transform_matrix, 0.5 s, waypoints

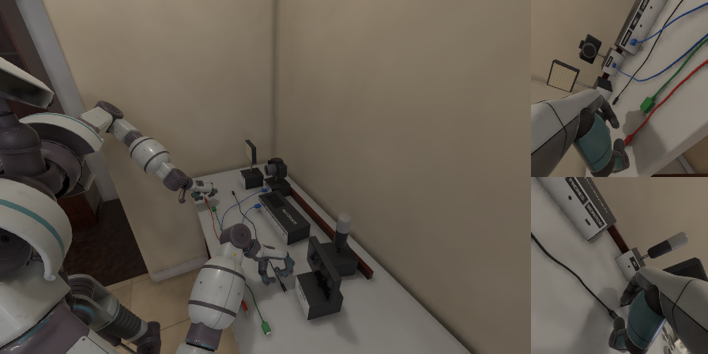R 603 -107 35, 10 -42 -90, 100 5 9, 16, tips 24 33 134, 26 84 135, 8 54 93. L 425 516 37, 4 47 -88, -99 -7 -9, 12, tips 24 -35 133, 26 -81 135, 9 -54 93. Base. Camera 362 -608 805, 30 81 -51, 94 -35 -1
right matrix: -0.006 0.995 0.097 0.603 0.907 0.047 -0.418 -0.107 -0.421 0.086 -0.903 0.035; gripper: 0.016; thumb: 0.024 0.033 0.134; index: 0.026 0.084 0.135; middle: 0.008 0.054 0.093
left matrix: 0.098 -0.994 0.045 0.425 -0.878 -0.066 0.473 0.516 -0.468 -0.086 -0.880 0.037; gripper: 0.012; thumb: 0.024 -0.035 0.133; index: 0.026 -0.081 0.135; middle: 0.009 -0.054 0.093
base: 0.000 0.000 0.000

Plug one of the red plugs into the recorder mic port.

right matrix: -0.006 0.995 0.097 0.602 0.907 0.047 -0.418 -0.107 -0.421 0.085 -0.903 0.036; middle: 0.008 0.054 0.094
left matrix: 0.090 -0.995 0.049 0.427 -0.879 -0.057 0.473 0.532 -0.468 -0.086 -0.880 0.004; thumb: 0.025 -0.035 0.133
